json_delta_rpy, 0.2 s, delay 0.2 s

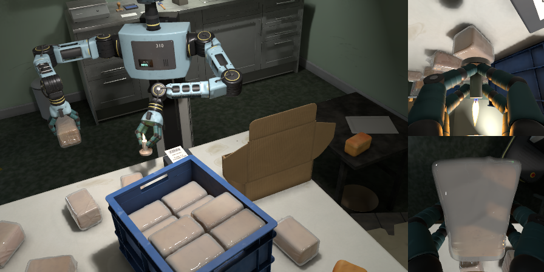R 440 -347 191, -7 -4 -100, -48 88 0, 74, tips 19 -43 131, 19 47 131, -19 47 131, -19 -46 131. L 530 24 175, 70 -19 -68, 26 97 0, 0, tips 18 8 128, 19 -6 127, -19 -15 130, -19 15 131. Base. Camera 1752 414 1064, -82 -10 -57, -9 99 -6

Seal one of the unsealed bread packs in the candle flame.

{"right": {"grip": 0.53}, "left": {"position": {"x": 1.6, "y": -36.5, "z": -12.1}, "rotation": {"roll": 0.2, "pitch": 0.3, "yaw": 2.7}}}
